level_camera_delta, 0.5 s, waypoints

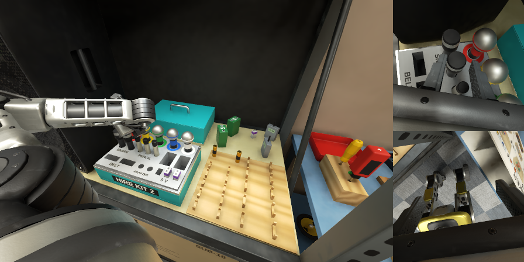R 276 177 -17, 0 100 0, 73 0 -68, 110. L -263 330 470, -57 65 51, 67 0 75, 36. Base. Head 43 35. Camera 1343, 0 58 81, 100 0 0

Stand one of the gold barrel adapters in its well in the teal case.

R500500500500500500500 L600470510486528493499 B500500500
